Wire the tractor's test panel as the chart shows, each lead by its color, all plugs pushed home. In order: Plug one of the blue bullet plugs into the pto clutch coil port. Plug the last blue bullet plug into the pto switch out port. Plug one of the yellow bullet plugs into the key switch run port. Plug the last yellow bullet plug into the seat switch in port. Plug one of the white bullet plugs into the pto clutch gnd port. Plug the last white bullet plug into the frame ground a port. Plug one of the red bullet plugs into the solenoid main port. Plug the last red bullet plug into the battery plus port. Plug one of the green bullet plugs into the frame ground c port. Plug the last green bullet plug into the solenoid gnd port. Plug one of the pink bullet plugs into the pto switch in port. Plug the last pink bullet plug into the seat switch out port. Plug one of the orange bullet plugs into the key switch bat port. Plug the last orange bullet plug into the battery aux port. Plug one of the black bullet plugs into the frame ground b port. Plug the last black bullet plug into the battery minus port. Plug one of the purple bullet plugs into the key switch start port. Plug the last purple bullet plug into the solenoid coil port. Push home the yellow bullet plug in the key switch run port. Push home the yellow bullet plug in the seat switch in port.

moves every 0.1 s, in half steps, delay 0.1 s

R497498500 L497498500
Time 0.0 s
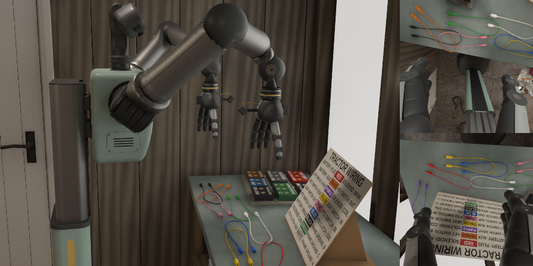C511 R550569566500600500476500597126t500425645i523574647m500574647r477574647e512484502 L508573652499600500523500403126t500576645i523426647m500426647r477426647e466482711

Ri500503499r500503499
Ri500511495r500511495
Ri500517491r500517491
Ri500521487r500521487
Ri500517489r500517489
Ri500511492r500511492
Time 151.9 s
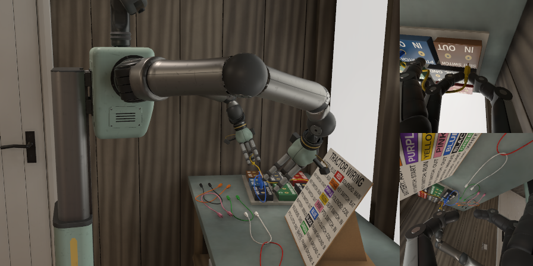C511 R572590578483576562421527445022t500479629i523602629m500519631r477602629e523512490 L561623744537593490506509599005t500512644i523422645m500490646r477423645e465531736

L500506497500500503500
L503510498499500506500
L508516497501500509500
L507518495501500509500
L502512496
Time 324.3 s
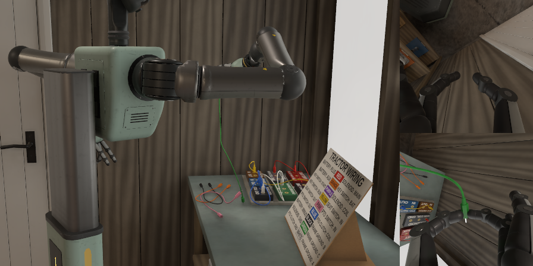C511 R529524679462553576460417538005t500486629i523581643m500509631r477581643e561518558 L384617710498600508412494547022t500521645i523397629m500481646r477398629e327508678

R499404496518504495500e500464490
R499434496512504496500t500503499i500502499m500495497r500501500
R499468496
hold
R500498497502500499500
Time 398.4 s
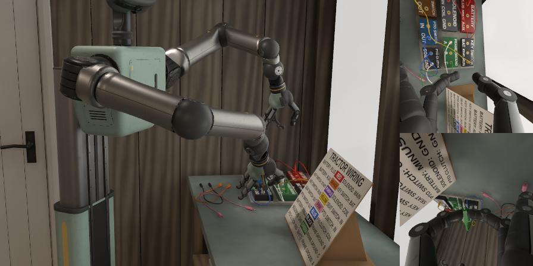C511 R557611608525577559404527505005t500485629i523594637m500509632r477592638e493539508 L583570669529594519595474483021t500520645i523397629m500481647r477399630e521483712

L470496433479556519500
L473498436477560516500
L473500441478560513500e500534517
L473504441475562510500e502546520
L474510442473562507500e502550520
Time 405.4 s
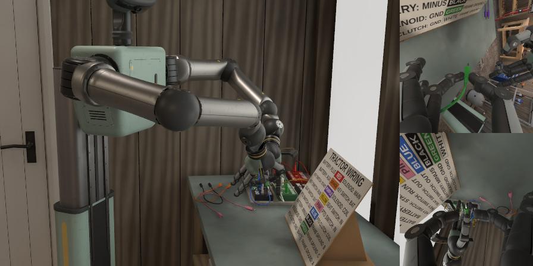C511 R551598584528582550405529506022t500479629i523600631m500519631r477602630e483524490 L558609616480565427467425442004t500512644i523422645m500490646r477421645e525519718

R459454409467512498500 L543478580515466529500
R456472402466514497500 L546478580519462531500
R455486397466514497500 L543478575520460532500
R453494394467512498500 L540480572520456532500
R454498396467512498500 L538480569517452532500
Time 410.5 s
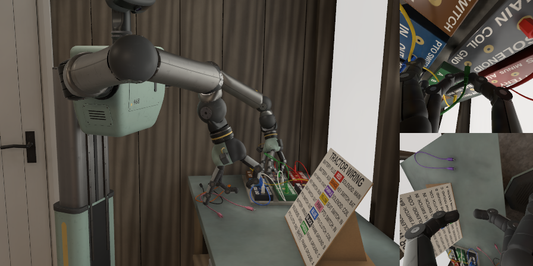C511 R529590530537593495408537508022t500479629i523602629m500519631r477602630e464503475 L586631718519590462581508558004t500512644i523422645m500490646r477421645e508523731

L496516501
L497518500
L497520500500500500500
hold
hold
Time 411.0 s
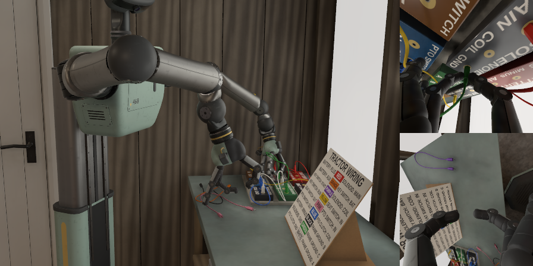C511 R529590530537593495408537508022t500479629i523602629m500519631r477602630e465503475 L586633718521589459581508558004t500511643i523422645m500490646r477421645e509524731

L497504500
L496498501
L497498500
hold
hold
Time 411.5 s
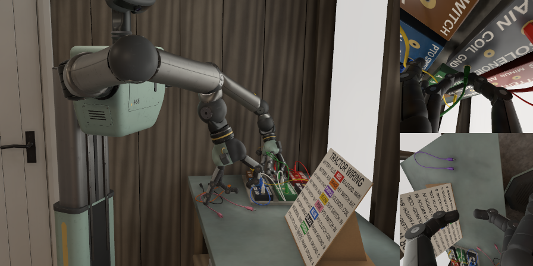C511 R529590530537593494408537508022t500479629i523602629m500519631r477602630e464503475 L586633718520589460581508558004t500511643i523422645m500490646r477421645e508523731

hold
Lm500539473r500499499
Lt500482491i500494497m500529482r500493496
Lt500497498i500487493m500509495r500484490
Lt500507501i500482489m500494500r500484490
Lt500509502i500485491m500492501r500487491
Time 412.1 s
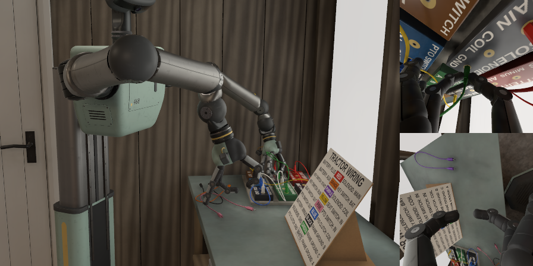C511 R529590530537593494408537508022t500479629i523602629m500519631r477602630e464503475 L586633718520589460581508558006t500513643i523414641m500489646r477411639e508523731

Lt500509502i500490493m500491501r500489492
Lt500506501i500493494m500495501
Lt500502500i500495495
L496492501m500501500
L492466506t500499500i500498499m500501500r500498498
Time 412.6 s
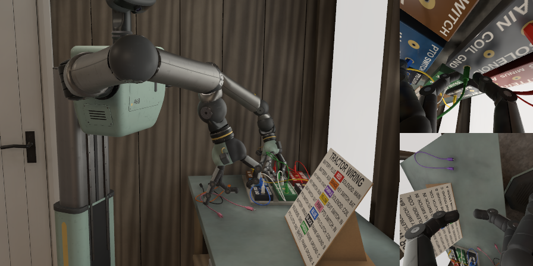C511 R529590530537593494408537508022t500479629i523602629m500519631r477602630e464503475 L586633718520589460581508558023t500521645i523399630m500481647r477399631e508523731

L487436509i500498499
L483404507
L482382498
L484378470502500499500
L488388440503500500500
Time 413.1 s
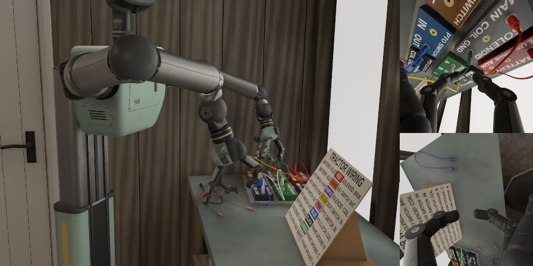C511 R529590530537593494408537508022t500479629i523602629m500519631r477602630e464503475 L583611719522589460581507559021t500520645i523399630m500482647r477399631e495520738

L491400416504498499500e483504507
L492410398504498499500i500493494
L494416380503496500500
L493422361501494502500i500473480
L493442356504492502500i500477482
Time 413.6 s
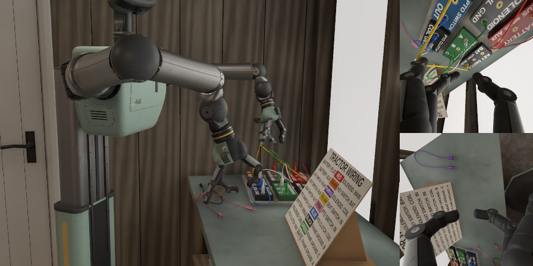C511 R529589531537593494408537508022t500479629i523602629m500519631r477602630e464503475 L582588696525590465581500559021t500520645i523406637m500482647r477399631e493520739

L496470364506494501500i500494495
L500488374504494499500i500501501
L499498379506494498500
L495500374508496497500e582476450
L493498368507498495500e589472438
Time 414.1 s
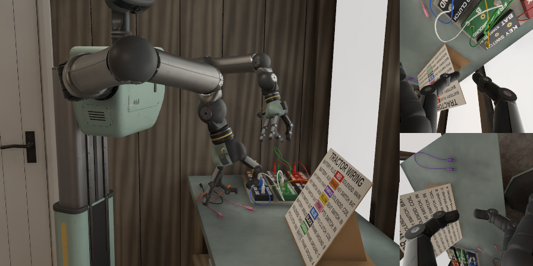C511 R529590530537593494408537508022t500479629i523602629m500519631r477602630e465503475 L581583657528592474577494563021t500520645i523397629m500482647r477399631e512515729

L494494365507498495500e594472422
L493496364507496495500e595474409
L494496365505496497500e592472394
L496498371506498498500e583476388
L495498370505498497500e574468375
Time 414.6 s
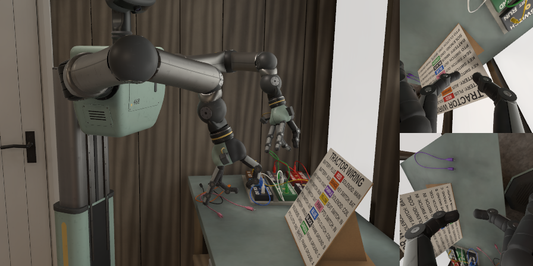C511 R529590530537593494408537508022t500479629i523602629m500519631r477602630e464503475 L581582624532593480575488565021t500520645i523397629m500482647r477399631e536508704

L494498375503498498500e558460374
L495496401503498498500e540472399
L494496436e522486431
L495496469e510496466
hold
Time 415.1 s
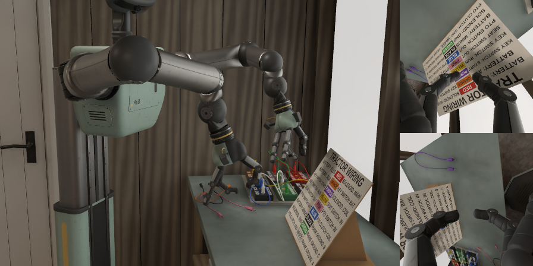C511 R529590529537593495408537508022t500479629i523602629m500519631r477602630e464503475 L580582598533593484574485565021t500520645i523397629m500482647r477399631e545501681

hold
hold
hold
hold
B500500502
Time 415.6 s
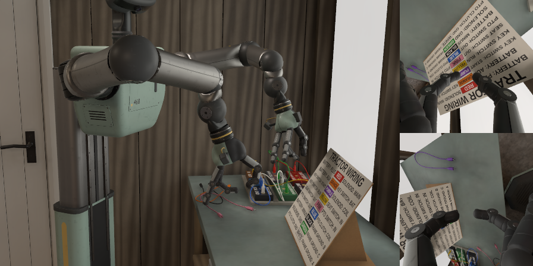C511 R529590530537593494408537508022t500479629i523602629m500519631r477602630e464503475 L580582598533593483574485565021t500520645i523397629m500482647r477399631e545501681

B500498510
B500496521
B500494531
B500493541
B501491551
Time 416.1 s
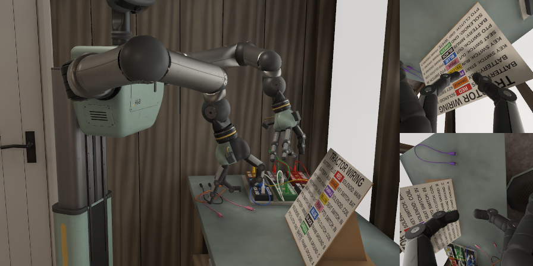C511 R534590536537593497407537502022t500479629i523602629m500519631r477602630e475503477 L580582608534593486569485570021t500520645i523397629m500482647r477399631e538501690

B501489560
B501488567
B501487571
B501486575
B501486578
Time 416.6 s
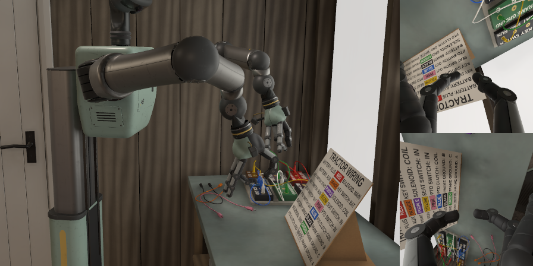C511 R547590558537593506410537479022t500479629i523602629m500519631r477602630e506503488 L574582639537593494550485585021t500520645i523397629m500482647r477399631e512501709

B501486579
B501486579
B501486577
B501487572
B501488567
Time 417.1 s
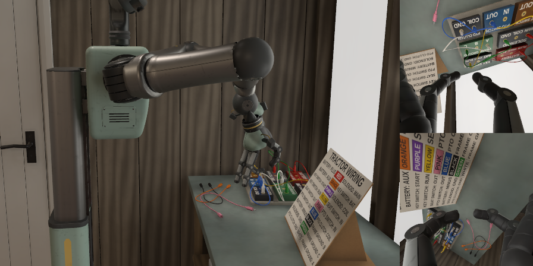C511 R554590589533593517420537454022t500479629i523602629m500519631r477602630e535503509 L557582674537593505523485596021t500520645i523397629m500482647r477399631e477501723

B500490560
B500491552
B500492544
B501494534
B500496523
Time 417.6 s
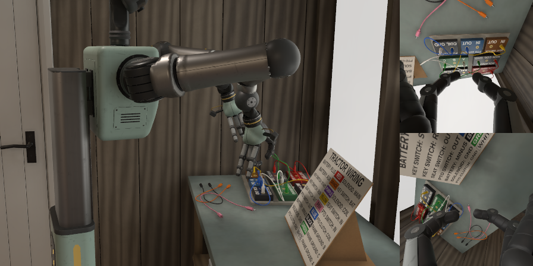C511 R554590611529593523431537438022t500479629i523602629m500519631r477602630e550503527 L538582695535593513502485599021t500520645i523397629m500482647r477399631e454501726

B500497513
hold
hold
hold
hold
